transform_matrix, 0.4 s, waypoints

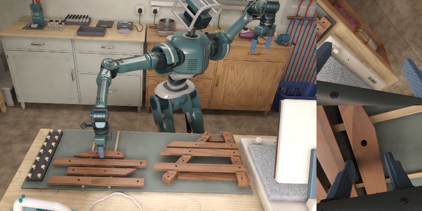R 260 -709 46, 0 0 -100, -82 57 0, 47. L 414 117 451, 1 0 -100, 0 100 0, 110. Base. Camera 1171 -1106 952, -66 51 -55, 59 81 5
right matrix: -0.575 -0.818 -0.003 0.260 -0.818 0.575 -0.003 -0.709 0.004 0.000 -1.000 0.046; gripper: 0.047
left matrix: -1.000 0.000 0.005 0.414 0.000 1.000 0.000 0.117 -0.005 0.000 -1.000 0.451; gripper: 0.110
base: 0.000 0.000 0.000

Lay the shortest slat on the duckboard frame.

right matrix: -0.575 -0.818 -0.002 0.261 -0.818 0.575 -0.002 -0.709 0.003 0.001 -1.000 0.038
